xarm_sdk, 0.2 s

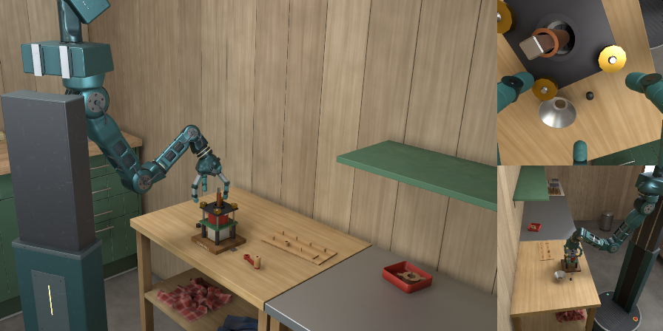R 448 -249 1020, 0 0 -100, -10 100 0, 112, tips 0 -65 152, 55 32 152, -56 32 153. Base. Camera -1236 -938 1766, 90 28 -33, 31 -95 2
arm.set_servo_cartesian([448.2, -249.2, 1020.1, -179.8, 0.1, -174.3])
arm.set_gripper_position(643)
arm.move_thumb(0.0, -64.6, 152.1)
arm.move_index(55.1, 31.8, 152.3)
arm.move_middle(-55.8, 32.2, 152.5)
base.move(0.0, 0.0, 0.0)

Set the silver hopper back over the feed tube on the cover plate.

arm.set_servo_cartesian([465.9, -252.8, 1015.1, -179.8, 0.0, -169.7])
arm.set_gripper_position(516)
arm.move_thumb(0.0, -53.9, 152.6)
arm.move_index(39.2, 22.9, 152.3)
arm.move_middle(-40.4, 23.3, 152.5)
base.move(-0.1, 0.0, 0.0)
